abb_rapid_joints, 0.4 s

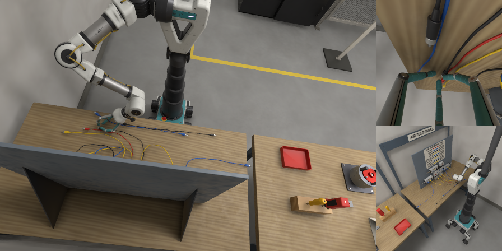R joints 71 45 -128 118 40 -102 109, 414 -377 820, 14 -72 -68, 93 -13 33, 19, tips 0 -16 199, 5 15 197, -14 8 199. Torso joints 457. Base. Camera 911 23 1964, -45 7 -89, -10 99 13
MoveAbsJ [71.3,44.5,-128.2,117.5,40.3,-102.0,109.3], vmax, fine, tool0;
g_MoveTo 19.1;
Set_thumb [0.0,-16.2,199.2];
Set_index [5.2,14.9,197.1];
Set_middle [-13.9,7.7,199.3];
Set_torso [456.6];
Set_base [0.0,0.0,0.0];

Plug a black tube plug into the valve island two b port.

MoveAbsJ [70.9,44.4,-128.3,116.4,40.5,-101.0,108.8], vmax, fine, tool0;
g_MoveTo 31.1;
Set_thumb [0.0,-15.6,199.6];
Set_index [33.6,4.5,203.7];
Set_middle [-14.2,7.8,199.4];
Set_base [-0.1,0.0,0.0];
